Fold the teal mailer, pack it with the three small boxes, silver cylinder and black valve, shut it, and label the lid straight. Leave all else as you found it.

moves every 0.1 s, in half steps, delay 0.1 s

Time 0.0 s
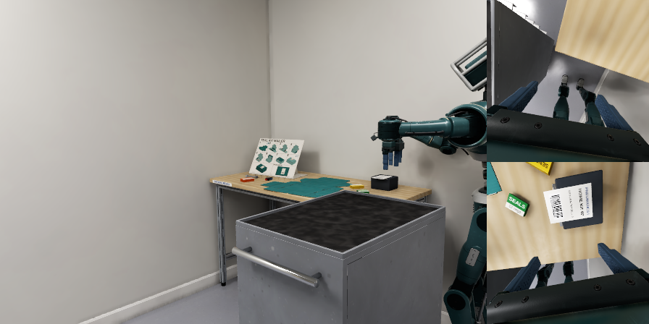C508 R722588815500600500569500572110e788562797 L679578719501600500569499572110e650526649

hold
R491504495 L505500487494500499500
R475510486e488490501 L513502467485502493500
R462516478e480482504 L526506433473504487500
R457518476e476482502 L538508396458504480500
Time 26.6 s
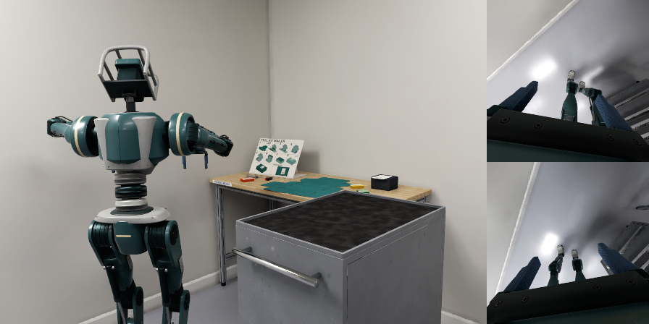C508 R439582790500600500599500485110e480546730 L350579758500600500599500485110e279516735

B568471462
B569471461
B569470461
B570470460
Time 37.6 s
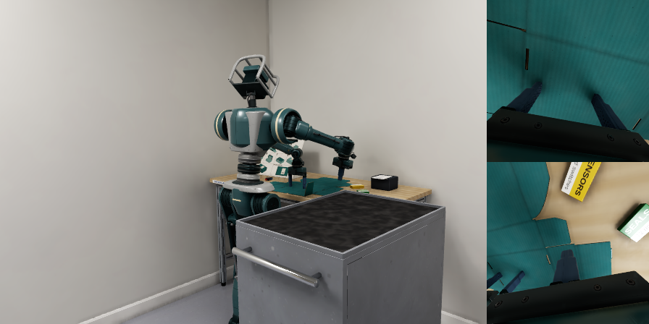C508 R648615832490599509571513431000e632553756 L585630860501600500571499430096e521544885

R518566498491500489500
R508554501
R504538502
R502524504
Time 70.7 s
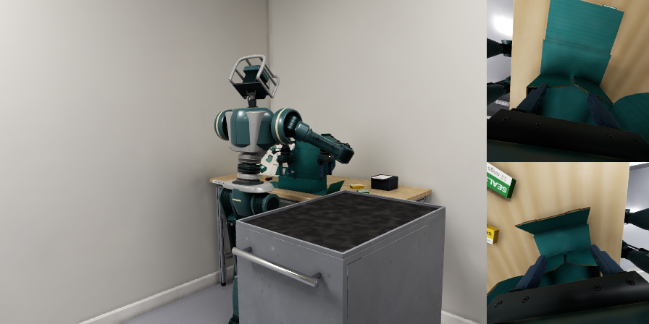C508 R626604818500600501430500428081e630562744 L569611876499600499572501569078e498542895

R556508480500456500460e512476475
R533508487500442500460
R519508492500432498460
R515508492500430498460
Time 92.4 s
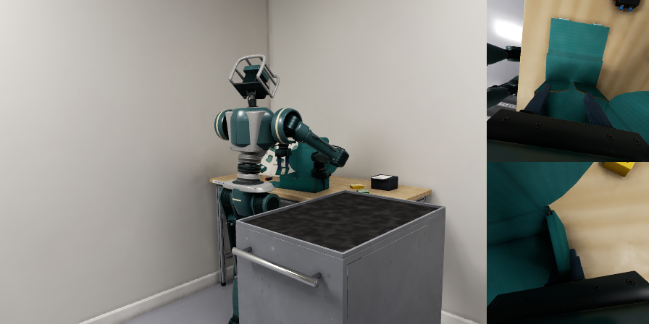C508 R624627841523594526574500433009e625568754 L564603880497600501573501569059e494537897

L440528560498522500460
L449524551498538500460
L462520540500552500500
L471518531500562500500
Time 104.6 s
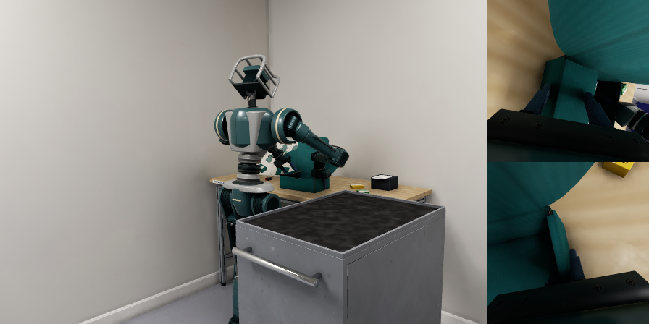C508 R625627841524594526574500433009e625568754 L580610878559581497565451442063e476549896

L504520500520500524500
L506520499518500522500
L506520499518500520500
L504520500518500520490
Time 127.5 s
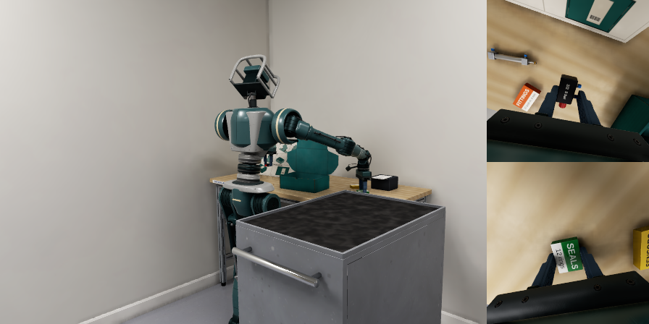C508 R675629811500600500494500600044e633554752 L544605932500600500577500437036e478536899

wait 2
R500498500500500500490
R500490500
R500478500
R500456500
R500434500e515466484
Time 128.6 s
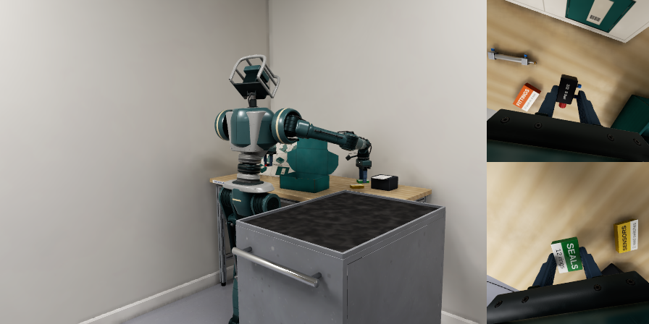C508 R675610811501600500494500600043e636546747 L544605932500600500577500437036e478536899

R500476500
R500490500
hold
hold
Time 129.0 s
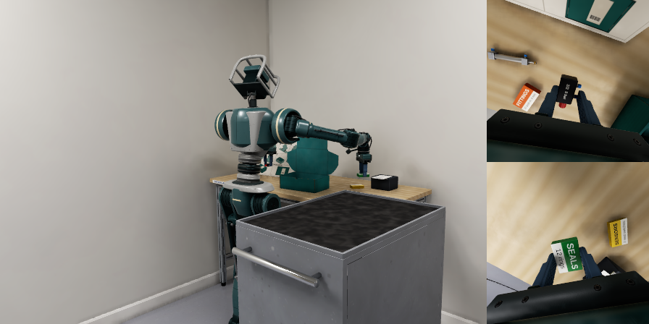C508 R675604811500600500494500600043e637543747 L544605932500600500577500437036e478536899

R480502502500506500500
R456502504500512498500
R424498508500522498500
R397490510502532498500
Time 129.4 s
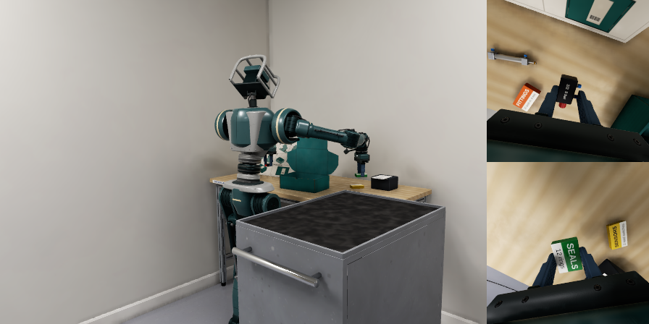C508 R668604812502600500500500600043e637544743 L545605932500600500577500437036e478536899

R379480520502542498500
R376472528502548498500
R378470544502548500500e499502532
R383474558500548502500
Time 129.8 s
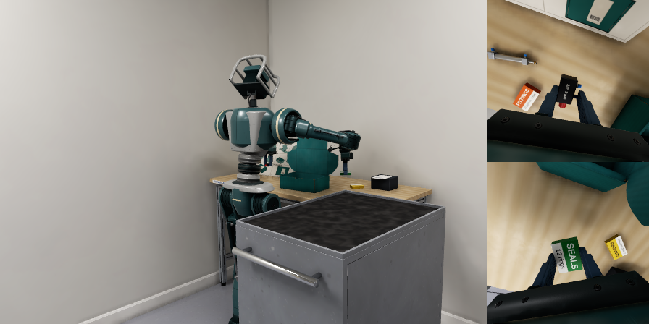C508 R644599817505600501531497595043e636546743 L544605932500600500577500437036e478536899

R391484573500544504500
R395500581500540504500
R404516582499532506500
R413526579498526504500
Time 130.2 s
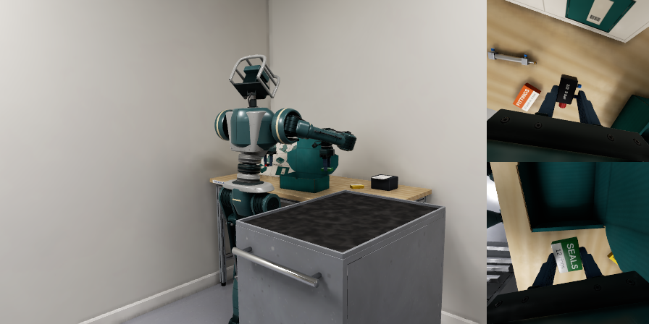C508 R621597833502600500558498581043e632550762 L544605932500600500577500437036e478536899

R436524561500518504500
R458518538502510502500
R482508518
R494502505500502500500
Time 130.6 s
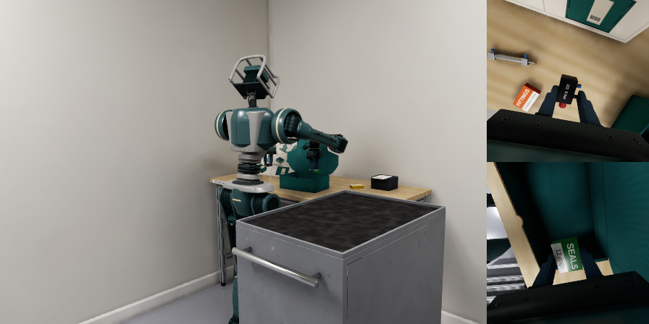C508 R609601844500600500567500574043e628553772 L544605932500600500577500437036e478536899

hold
R500500500
R500502500
R500512500
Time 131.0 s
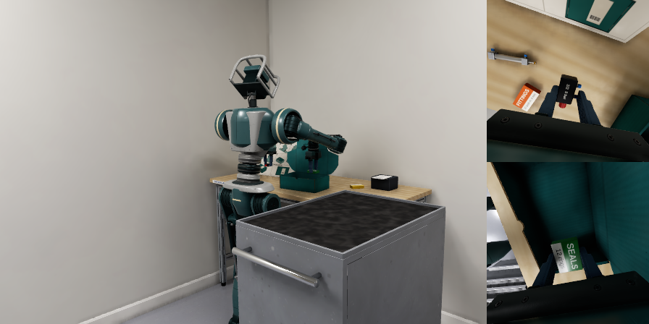C508 R609602845500600500567500574043e627553773 L544605932500600500577500437036e478536899

R498526500
R496552500
R496574500
R498584500
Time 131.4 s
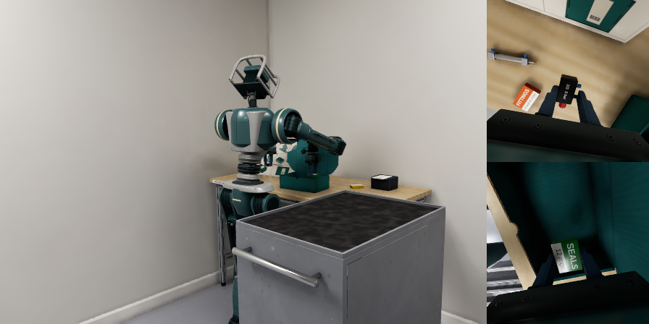C508 R608610845500600499567500574043e626556772 L544605932500600500577500437036e478536899

R500580500502498500500
R500564500
R500544500
R500526500e498504500
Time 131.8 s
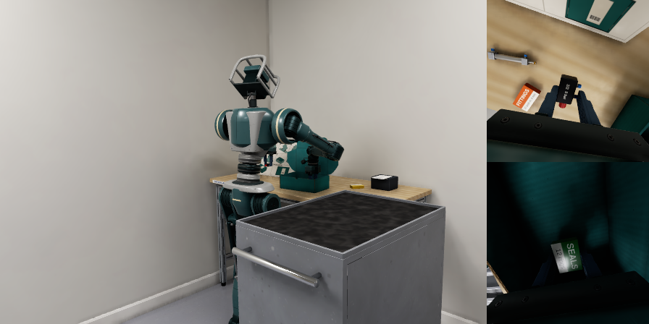C508 R608625845500600500567500574043e623562772 L544605932500600500577500437036e478536899

R500514500
R502506500
R500502500500500500512
hold
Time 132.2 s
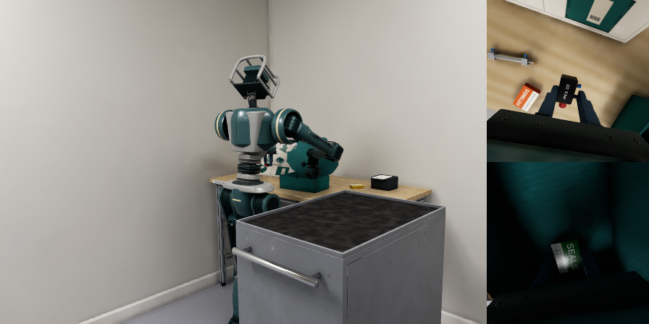C508 R608628845500600500567500574047e622563772 L544605932500600500577500437036e478536899

hold
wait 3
R500498500
R500490500
R500476500
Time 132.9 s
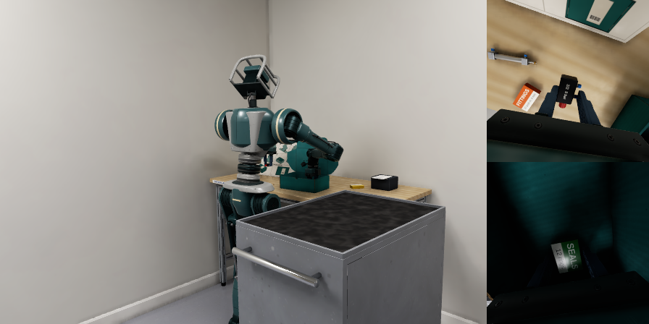C508 R608628845500600500567500575055e622563772 L544605932500600500577500437036e478536899

R500454500
R500434500
R500416500
R502408500
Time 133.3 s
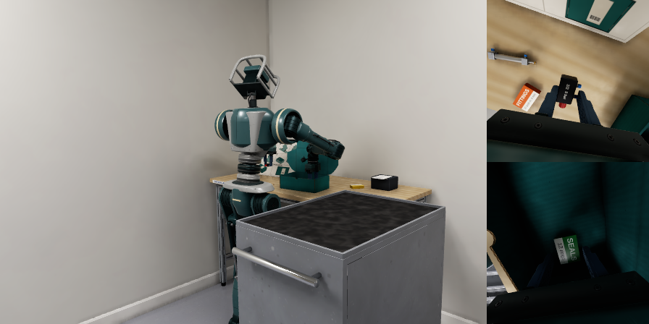C508 R608619845500600500567499574055e624560772 L544605932500600500577500437036e478536899

R502422500
R500446496
R498466482
R498474462500502500500
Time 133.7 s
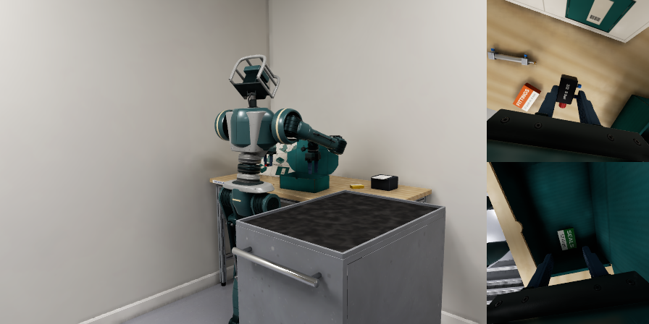C508 R608602844500600500567499575055e628553771 L544605932500600500577500437036e478536899

R497468428
R495464406500502500500
R497476432
R497492474
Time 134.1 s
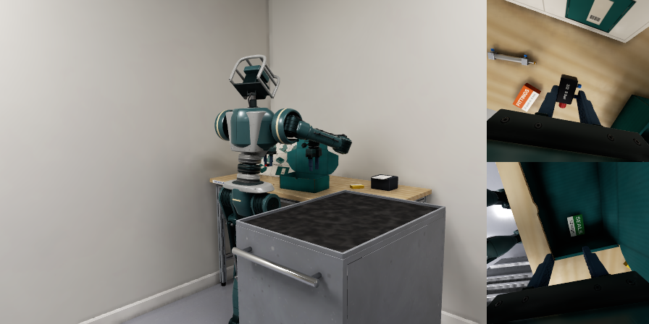C508 R607596831501600501568499574055e632552761 L545605932500600500577500437036e478536899

R500500498
hold
hold
hold
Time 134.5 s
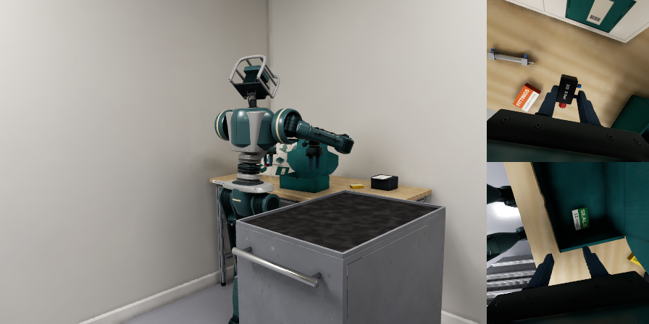C508 R607595828501600501568499574055e633552758 L544605932500600500577500437036e478536899

hold
R500500500
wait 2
R496484444e513486450
R493470390502502500500
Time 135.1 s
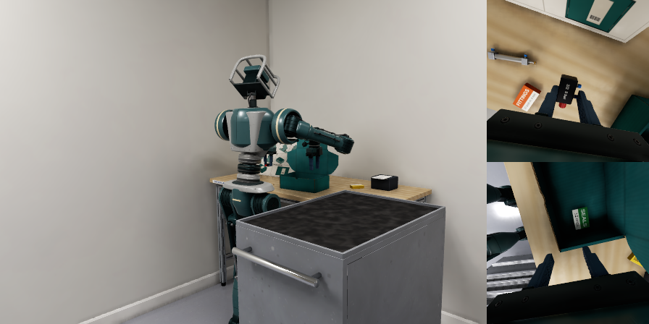C508 R607593824501600501568499574055e634551755 L544605932500600500577500437036e478536899

R493468368502504498500
R494478378 L502498498
R495486406500502500500
R496492438 L500500498
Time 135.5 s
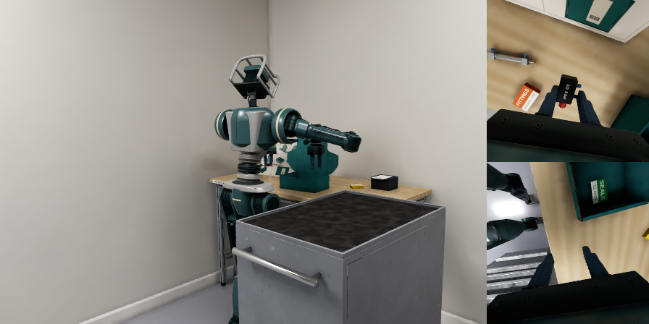C508 R606588800502600502569497572055e635546731 L545605932500600500577500437036e478536899

R497498468 L498494484500494500500
L500490464502488500500
L505484433504478500500
L511480406504468500500
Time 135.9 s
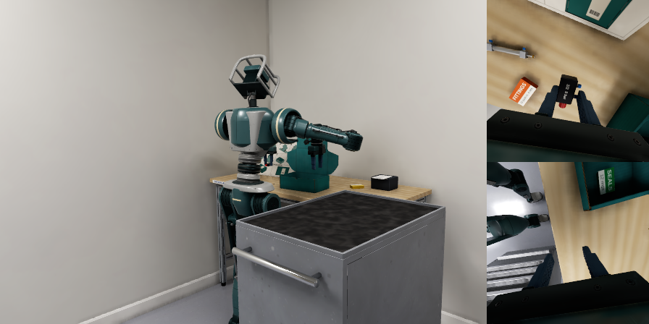C508 R605588796502600502569497572055e635545727 L545603926500600501581501442036e476535899

L521480389504462500500
L533486384504460500500
L549494385504458498500
L559498388504456498500
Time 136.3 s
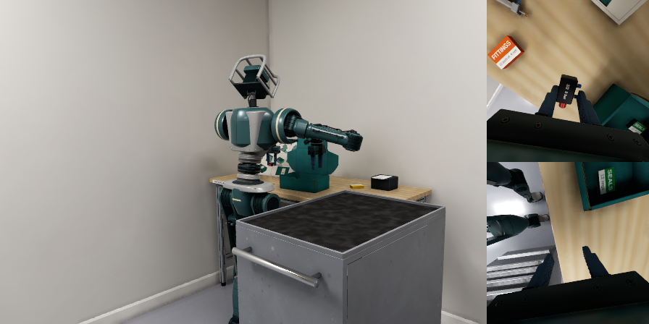C508 R605588795502600502569497572055e635545727 L550600903500600505594501466036e474534899

L568502393502456498500
L574506396500456496500
L583510401500454496500
L587512405500452496500
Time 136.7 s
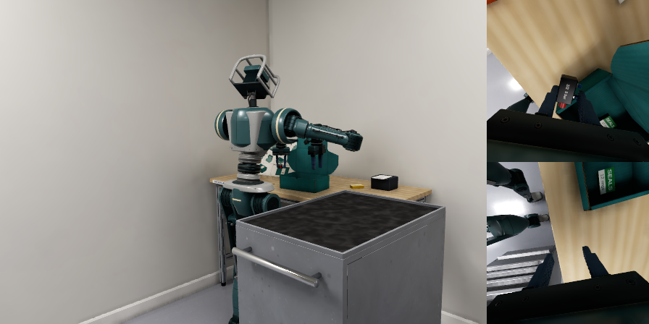C508 R605588796502600502569497572055e635545727 L567601877500600506600499502036e495539897

L592510410500452496500
L594510414498450496500
L598510418496446496500
L601508424496442498500
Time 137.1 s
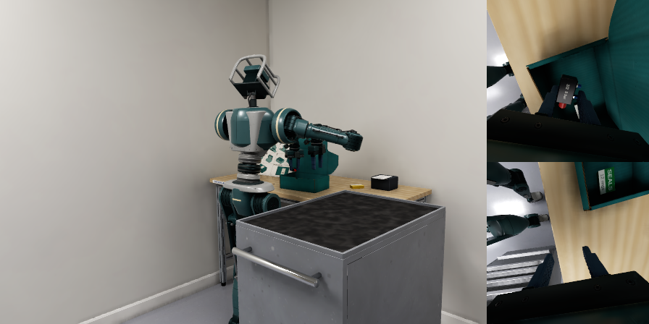C508 R605588796502600502569497572055e635545727 L584603861500600505594498533036e512543890

L600502432496442498500
L591498441494446497500
L566496457496458496500
L542496476498472498500
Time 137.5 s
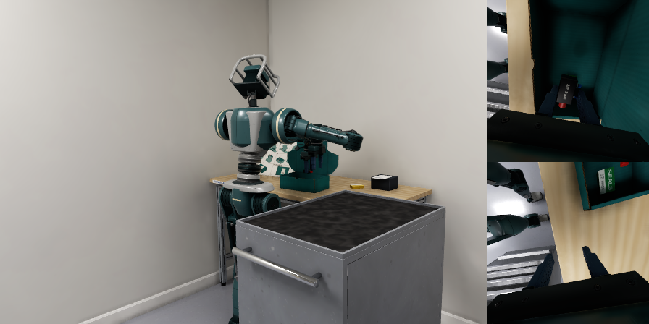C508 R605588795502600502569497572055e635545727 L605603846500600500572500570036e535545872

L519496492500486498500
L506498499
hold
hold
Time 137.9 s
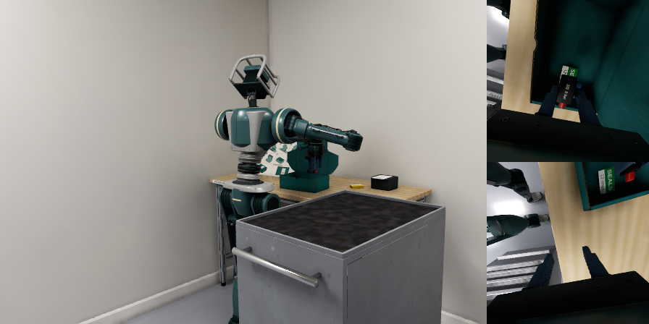C508 R605588796502600502569497572055e635545727 L608603844500600500567500574036e537545870

L500510500
L500524500
L502548500498498500500
L502564500
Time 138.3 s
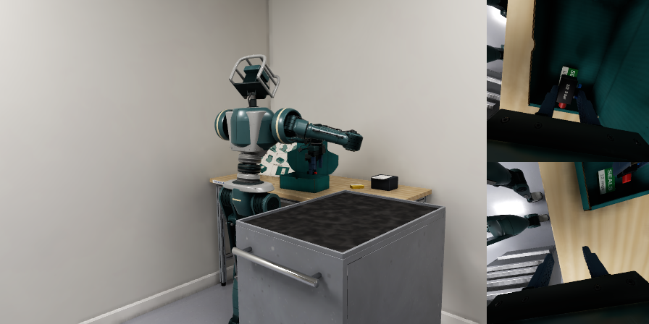C508 R605588796502600502569497572055e635545727 L608606844500600500567500574036e537546870

L500570500500500500500
L500566500
L500552500
L500536500500500500500
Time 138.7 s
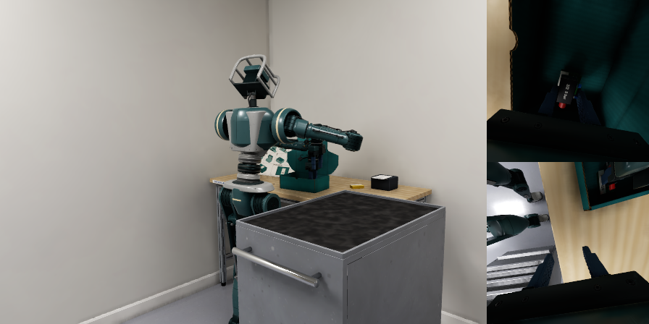C508 R605588796502600502569497572055e635545727 L608621844500600500567500574036e537553866

L500522500
L500512500
L500506500
L500502500500500500511
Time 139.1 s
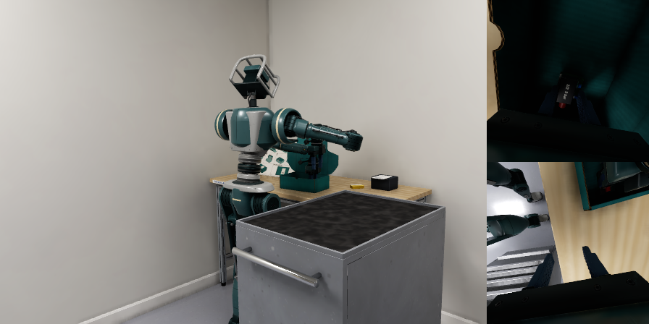C508 R605588796502600502569497572055e635545727 L608625844500600500567500574036e537554865

hold
hold
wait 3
L500498500
L500484500
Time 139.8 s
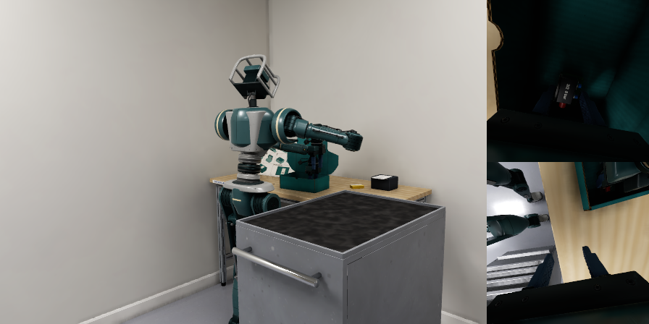C508 R605588796502600502569497572055e635545727 L608625844500600500567500574047e537554865

L500464500
L500434500
L500412500
L500412500
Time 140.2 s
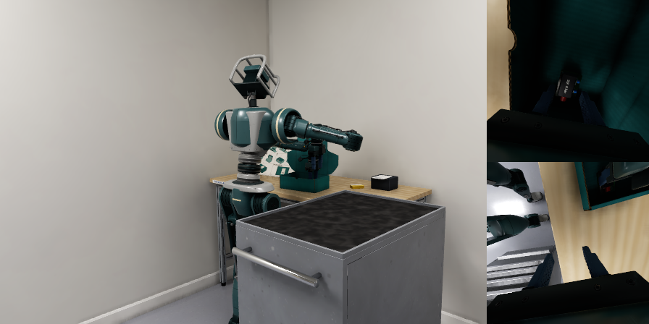C508 R605588796502600502569497572055e635545727 L608617844500600500567500574047e537551867

L496430502500500500506
L483460512
L466484523500500502500
L438492542
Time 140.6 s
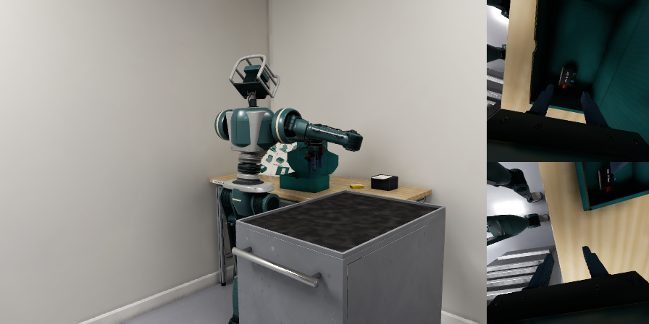C508 R605588795502600502569497572055e635545727 L606603845500600500567500574053e535544872

L411490559502500502500
L397488573
L393488579502500504500
L394488583502500504500
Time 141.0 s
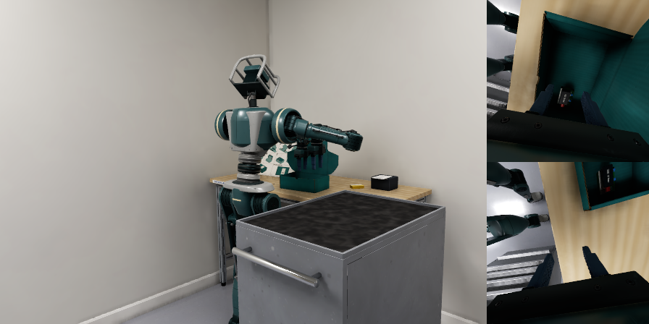C508 R605588796502600502569497572055e635545727 L587600859500600501567499575053e515543889

L396488587502500504500
L398490591
L403492594
L409494599
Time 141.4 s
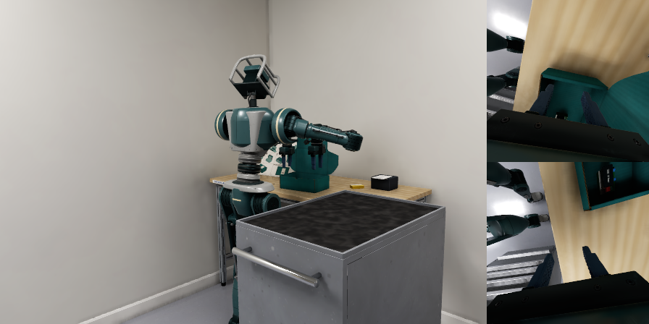C508 R605588796502600502569497572055e635545727 L568598875498600503567499575053e497541896

L418498605498500502500
L427502610496500502500
L435508613496502502500
L447516612494502501500
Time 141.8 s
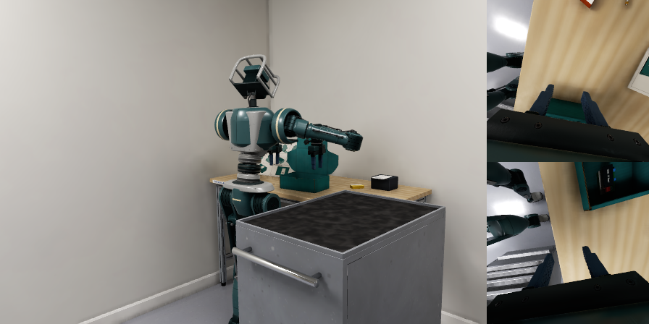C508 R605588796502600502569497572055e635545727 L550597898497600501567501574053e477538898

L458520605494502501500
L472518581496502500500
L483514552498500500500
L492508525
